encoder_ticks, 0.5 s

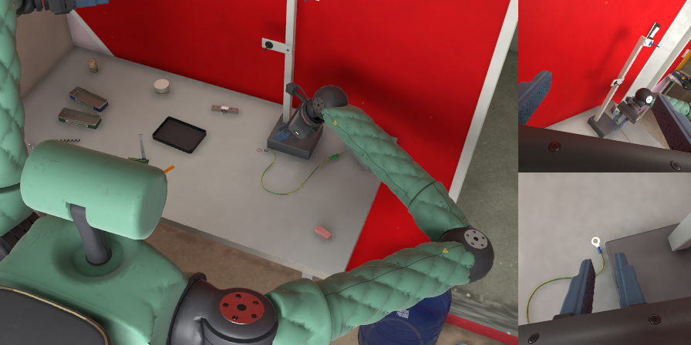R joints 73 42 -76 102 -82 62 -34, 791 -46 79, 3 62 -79, 100 -4 1, 23. L joints 160 4 145 117 -83 -89 55, 709 392 469, 64 -77 -7, -74 -64 20, 110. Torso joints 559. Camera -444 -505 1423, 61 26 -75, 39 -92 0
2882,2525,1182,3207,1115,2752,1660,23,3865,2098,3700,3382,1103,1033,2677,110,559

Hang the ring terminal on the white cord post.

2868,2499,1192,3160,1185,2818,1488,23,3865,2098,3700,3382,1102,1033,2677,110,559
